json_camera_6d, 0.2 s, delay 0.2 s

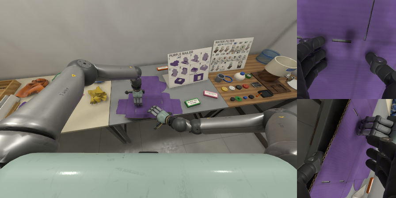R 37 110 715, -55 -11 83, -44 -80 -40, 70, tips 0 -47 145, 23 41 147, 0 41 147, -23 41 147. L -83 10 854, 1 57 82, -1 -82 57, 66, tips 0 42 144, 23 -42 146, 0 -42 146, -23 -41 146. Base. Head 0 56. Camera 1553, 0 -56 -83
{"right": {"position": [0.037, 0.110, 0.715], "rotation": [-0.707, 0.585, -0.397, -0.439, -0.803, -0.402], "gripper": 0.070, "thumb": [0.000, -0.047, 0.145], "index": [0.023, 0.041, 0.147], "middle": [0.000, 0.041, 0.147], "ring": [-0.023, 0.041, 0.147]}, "left": {"position": [-0.083, 0.010, 0.854], "rotation": [-1.000, 0.014, -0.002, -0.013, -0.822, 0.570], "gripper": 0.066, "thumb": [0.000, 0.042, 0.144], "index": [0.023, -0.042, 0.146], "middle": [0.000, -0.042, 0.146], "ring": [-0.023, -0.041, 0.146]}, "base": [0.000, 0.000, 0.000], "head": [0.003, 0.976]}

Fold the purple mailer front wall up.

{"right": {"position": [0.037, 0.046, 0.735], "rotation": [-0.706, 0.586, -0.396, -0.440, -0.803, -0.402], "gripper": 0.054, "thumb": [0.000, -0.038, 0.145], "index": [0.023, 0.041, 0.147], "middle": [0.000, 0.041, 0.147], "ring": [-0.023, 0.041, 0.147]}, "left": {"position": [-0.084, 0.020, 0.866], "rotation": [-1.000, 0.010, 0.007, -0.005, -0.822, 0.569], "gripper": 0.068, "thumb": [0.000, 0.046, 0.146], "index": [0.023, -0.040, 0.148], "middle": [0.000, -0.040, 0.147], "ring": [-0.023, -0.041, 0.147]}, "base": [0.000, 0.000, 0.000], "head": [0.002, 0.976]}
